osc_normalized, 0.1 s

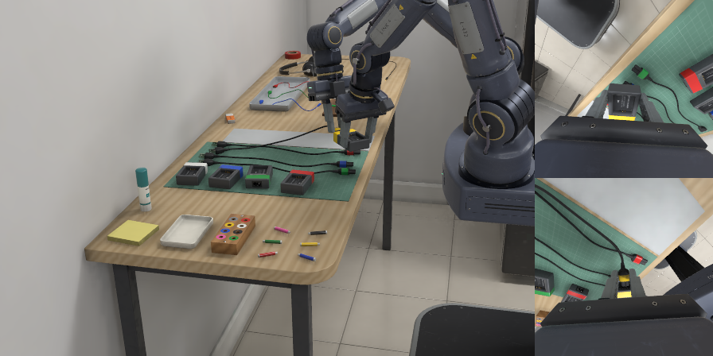R 444 1 878, -16 20 -96, -78 -62 0, 19. L 381 80 878, 16 -20 -97, 79 62 0, 54. Base. Camera 117 1669 1484, 27 -88 -40, -96 -28 -4

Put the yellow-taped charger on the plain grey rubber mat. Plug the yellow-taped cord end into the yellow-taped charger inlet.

[-0.006, 0.014, -0.006, 0.000, 0.000, 0.000, 1.00, 0.006, -0.005, 0.001, 0.000, 0.000, 0.000, 0.19, 0.000, 0.000, 0.000]
